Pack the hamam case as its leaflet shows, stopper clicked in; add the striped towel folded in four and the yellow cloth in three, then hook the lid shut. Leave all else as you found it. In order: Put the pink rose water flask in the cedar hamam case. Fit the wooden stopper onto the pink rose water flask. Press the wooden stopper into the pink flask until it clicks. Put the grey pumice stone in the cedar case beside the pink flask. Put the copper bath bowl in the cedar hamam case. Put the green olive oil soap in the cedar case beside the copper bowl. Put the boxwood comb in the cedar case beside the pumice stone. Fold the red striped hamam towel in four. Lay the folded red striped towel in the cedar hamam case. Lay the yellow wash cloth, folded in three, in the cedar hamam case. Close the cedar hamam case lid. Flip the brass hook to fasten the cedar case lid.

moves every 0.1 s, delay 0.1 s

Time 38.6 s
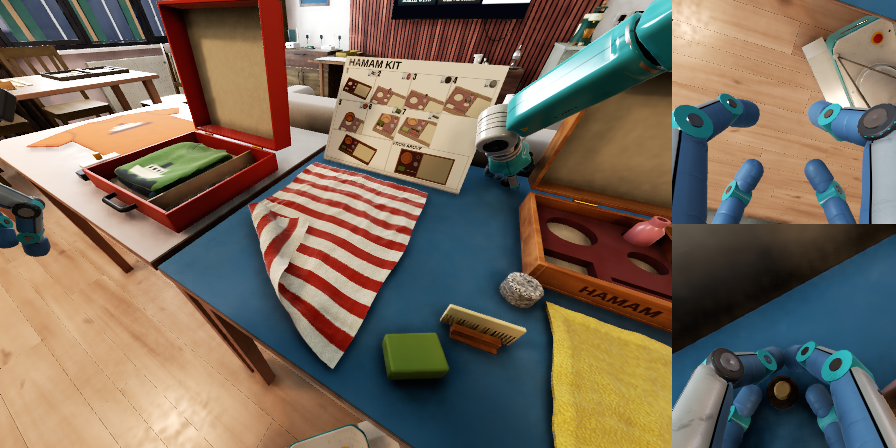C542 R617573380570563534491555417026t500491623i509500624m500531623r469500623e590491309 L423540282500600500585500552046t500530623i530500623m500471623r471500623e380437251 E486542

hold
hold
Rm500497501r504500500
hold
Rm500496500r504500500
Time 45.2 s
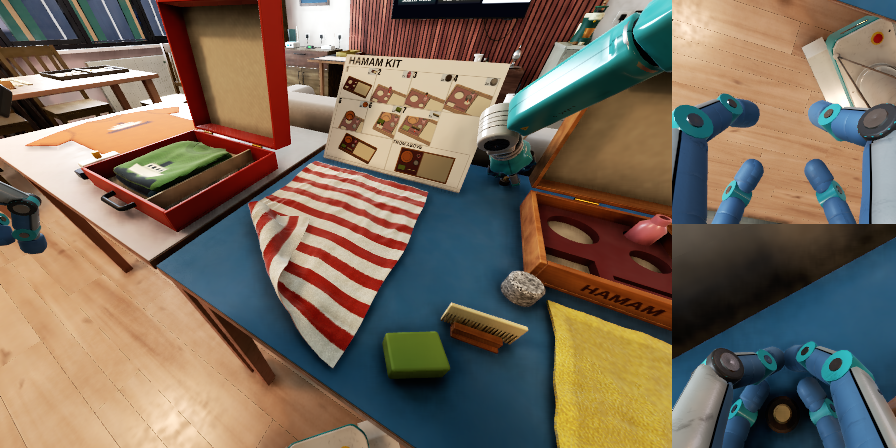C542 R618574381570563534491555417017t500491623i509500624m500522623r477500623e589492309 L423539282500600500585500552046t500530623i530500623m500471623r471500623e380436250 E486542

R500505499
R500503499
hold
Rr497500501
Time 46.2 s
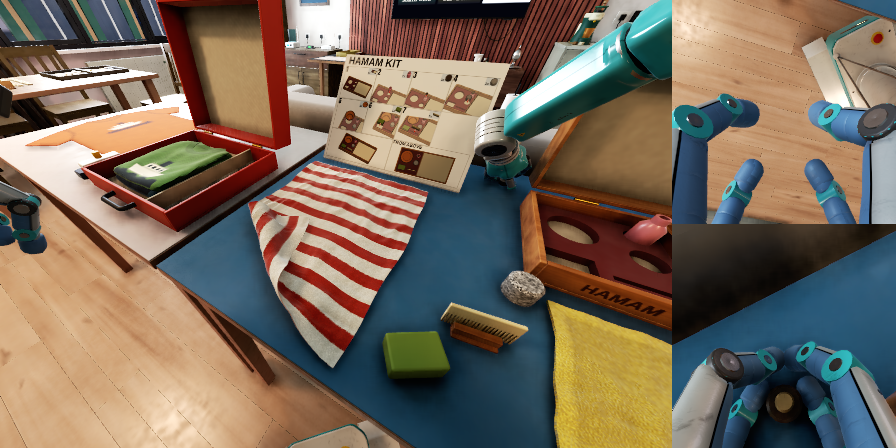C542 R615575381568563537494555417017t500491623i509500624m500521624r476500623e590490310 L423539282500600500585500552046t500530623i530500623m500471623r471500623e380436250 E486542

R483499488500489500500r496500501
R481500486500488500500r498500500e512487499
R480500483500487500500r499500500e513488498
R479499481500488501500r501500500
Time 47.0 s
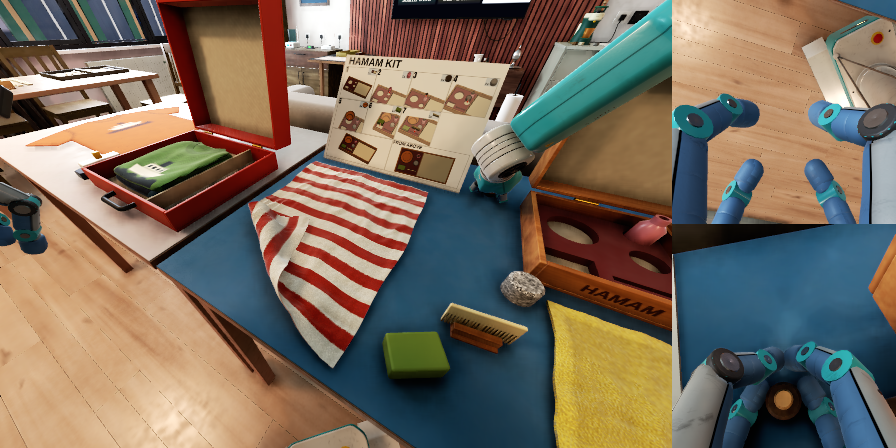C542 R598575367555563555519555419017t500491623i509500624m500521624r477500623e596480310 L423539282500600500585500552046t500530623i530500623m500471623r471500623e380436250 E486542

R481499481500499500500
R487499487r499500500
hold
R499498498
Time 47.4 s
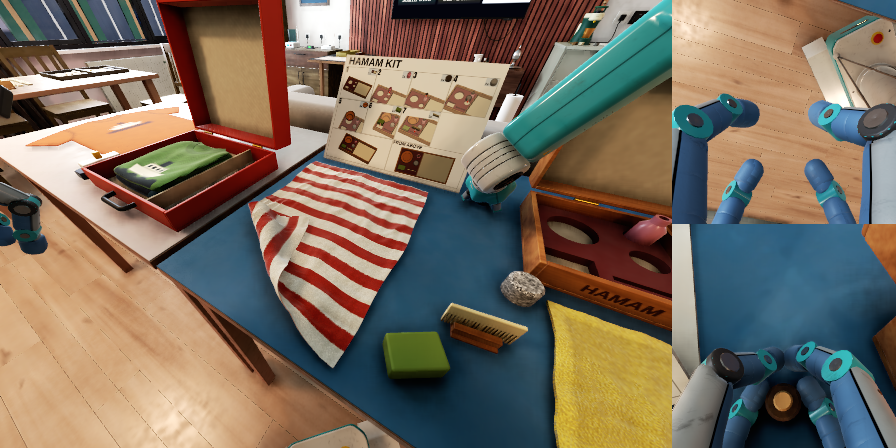C542 R590575360554563556520555419016t500491623i509500624m500521623r477500623e595480310 L423539282500600500585500552046t500530623i530500623m500471623r471500623e380436250 E486542

hold
hold
R496499494
R490499489
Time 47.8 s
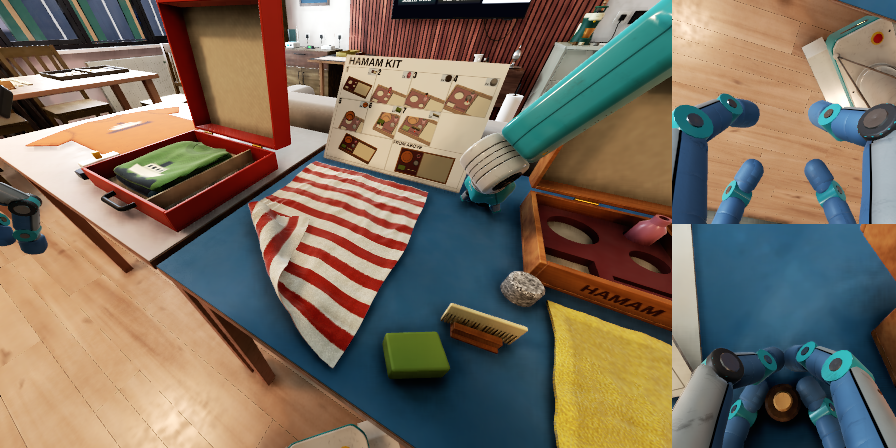C542 R590575359554563556520555419016t500491623i509500624m500521623r476500623e595480311 L423539282500600500585500552046t500530623i530500623m500471623r471500623e380436250 E486542

R481499481500499500500r501500500e491500503
R475499476e489501503
R473498473500499500500e487503503
R473498472500499500500e486504503
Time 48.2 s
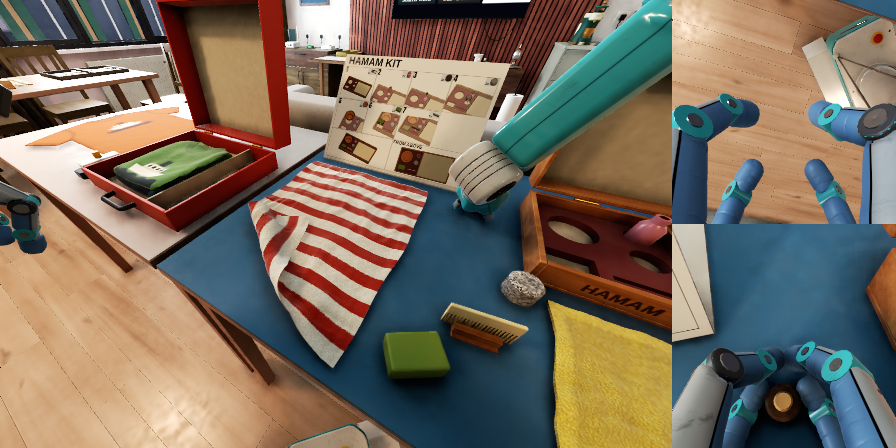C542 R580575350554563557521555419016t500491623i509500624m500521623r477500623e591481312 L423539282500600500585500552046t500530623i530500623m500471623r471500623e380436250 E486542

R472499472500499500500e484505503
R472499473500499500500
R473499473500499500500
R473499472500498500500
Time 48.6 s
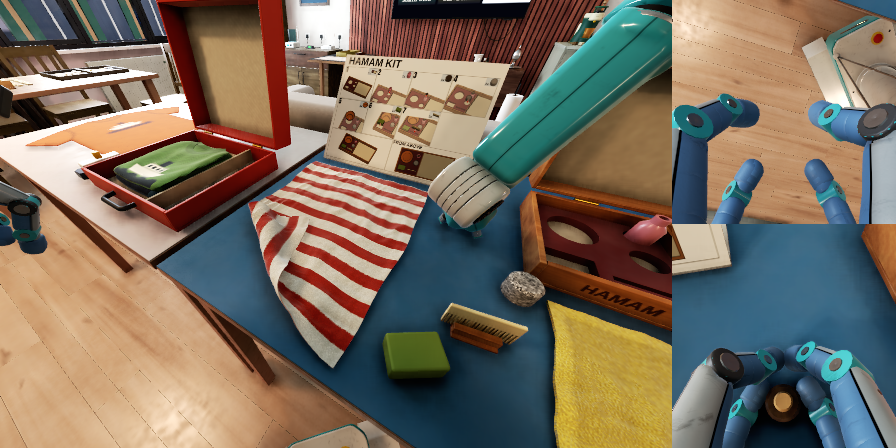C542 R568575338552563558522555420016t500491623i509500624m500521623r477500623e584484313 L423539282500600500585500552046t500530623i530500623m500471623r471500623e380436250 E486542

R473499472500498500500
R473499472500498500500
R472499473500498500500
R472499473500498500500
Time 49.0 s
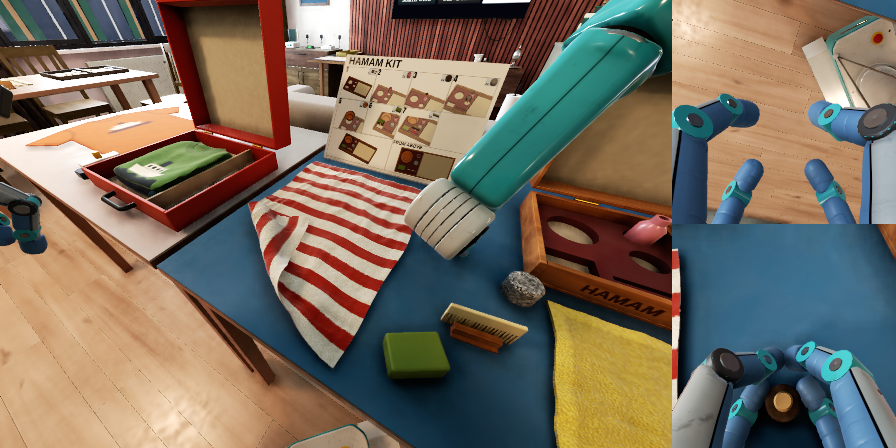C542 R556575326551563559525555420016t500491623i509500624m500521623r477500623e575489312 L423539282500600500585500552046t500530623i530500623m500471623r471500623e380436250 E486542

R473498473500498500500e475511497
R474498474500498500500e475509497
R479499479500498500500e480508497
R487499486e484503498
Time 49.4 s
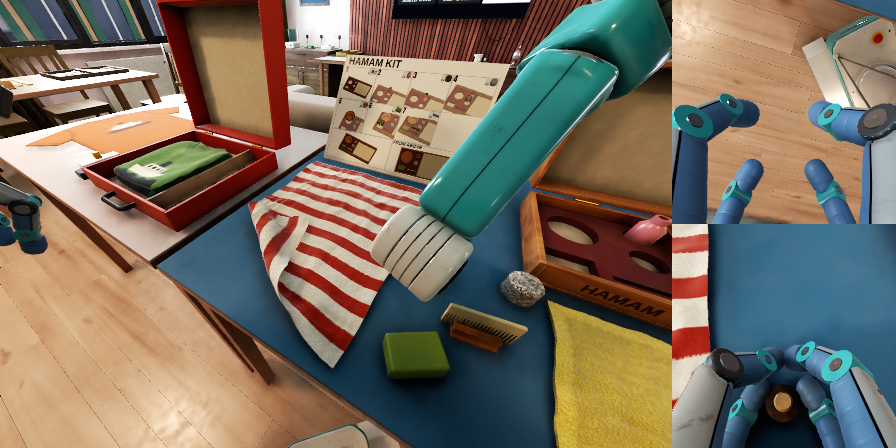C542 R545574316549563561528555421016t500491623i509500624m500521623r477500623e565493311 L423539282500600500585500552046t500530623i530500623m500471623r471500623e380436250 E486542

R494499493e490499499
hold
hold
hold
R502496502t500492500i509500499m500496500r505500500
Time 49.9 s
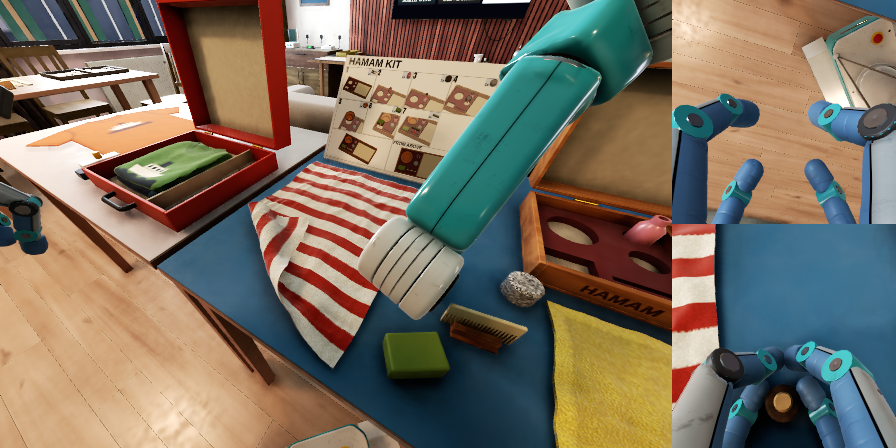C542 R543575314549563561528555421016t500491623i509500624m500521623r477500623e562494311 L423539282500600500585500552046t500530623i530500623m500471623r471500623e380437250 E486542

R504491505t500483500i517500499m500505500r497500500
R503480504t500476500i524500500m500514500r488500500
R501471502500499501500r487500500
R498468504498496506500i512500500
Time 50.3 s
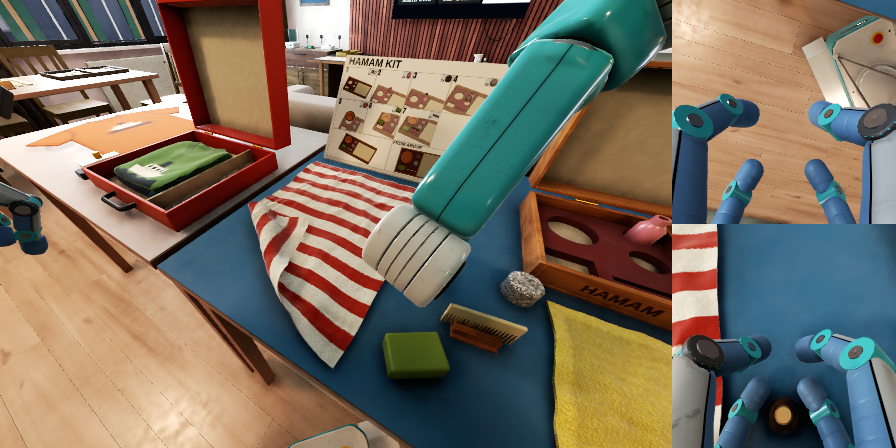C542 R544569316548563561528555421043t500472623i526500623m500528623r472500623e565488313 L423539282500600500585500552046t500530623i530500623m500471623r471500623e380437250 E486542

R495469509496493512500
R491474513494489519500r498500500
R489479515492487523500i501500500
R489482514491486525500
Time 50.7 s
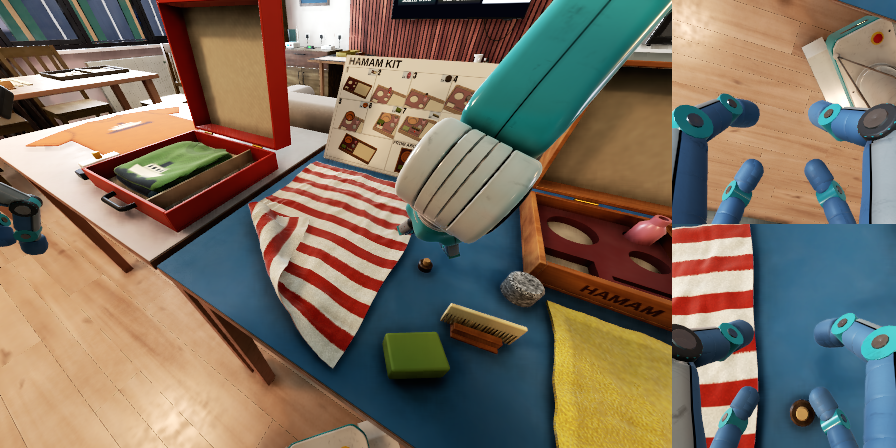C542 R540558320525575561526555421055t500466623i534500623m500534623r466500623e581472315 L423539282500600500585500552046t500530623i530500623m500471623r471500623e380437250 E486542

R489484513492485526500e553472489
R489486511492485526500
R490486509491485525500
R491487507491485526500
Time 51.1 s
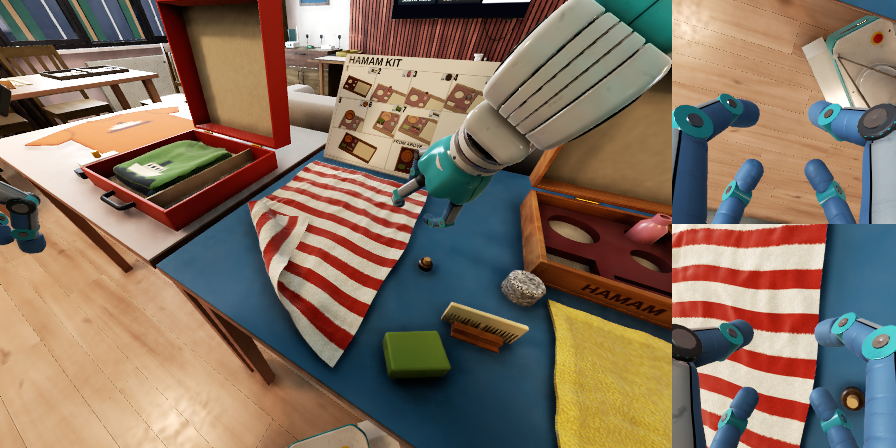C542 R535551326482584551523554419055t500466623i534500623m500534623r466500623e603462308 L423538282500600500585500552046t500530623i530500623m500471623r471500623e380436250 E486542

R491488505491485526500e546508474
R492489503492485526500e540514475
R493489502492485526500e529512480
R493490499491484526500e515506490
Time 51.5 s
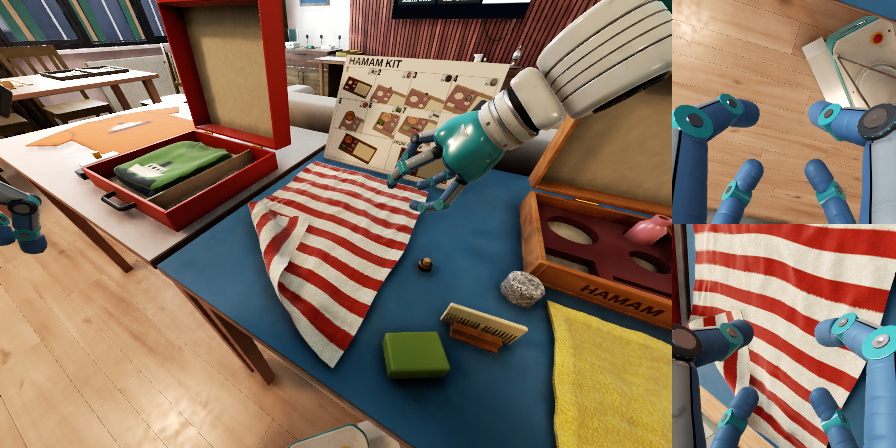C542 R530547328441574532521552417055t500466623i534500623m500534623r466500623e620466298 L423539282500600500585500552046t500530623i530500623m500471623r471500623e380437250 E486542

R492489499491485527500e500500501
R492488498492486527500
R493490495492485526500
R495491492491484526500
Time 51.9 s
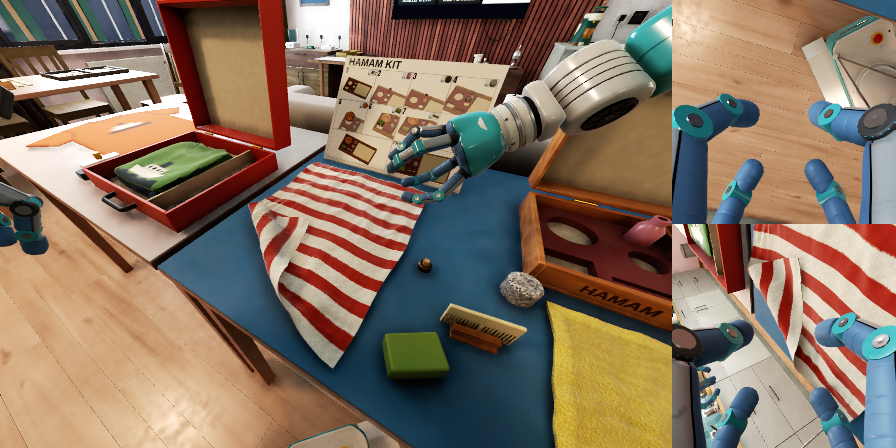C542 R526543327413548508519550415055t500466623i534500623m500534623r466500623e618467300 L423539282500600500585500552046t500530623i530500623m500471623r471500623e380437251 E486542

R495490490491485525500
R496491489492486524500
R496492490493488522500
R497494492494491516500
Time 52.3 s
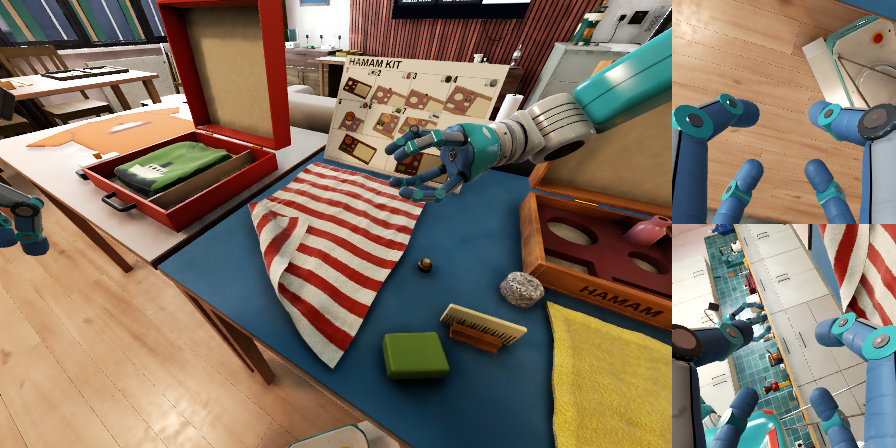C542 R524539323402513484520547414055t500466623i534500623m500534623r466500623e611478303 L423539282500600500585500552046t500530623i530500623m500471623r471500623e380437251 E486542

R498496494497494509500
R499497496499497504500
hold
hold
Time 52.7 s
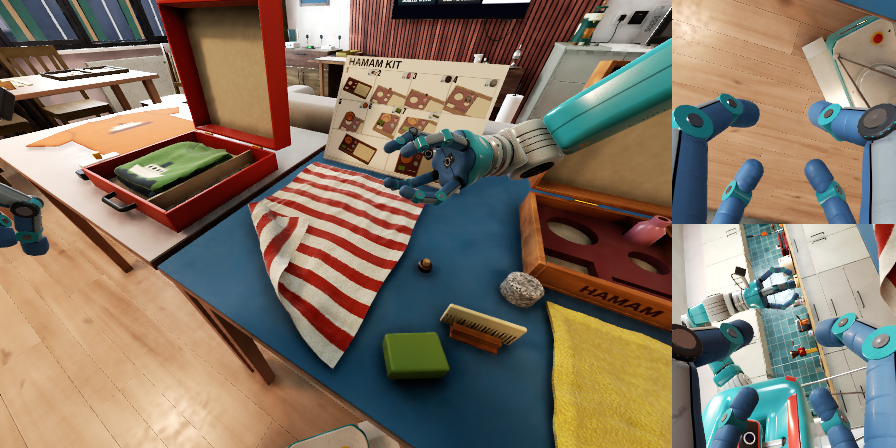C542 R523538321403500476522545414055t500466623i534500623m500535623r466500623e609481304 L423539282500600500585500552046t500530623i530500623m500471623r471500623e380437251 E486542

B500500499
B500500493
B500500480
R501498499 B500500464
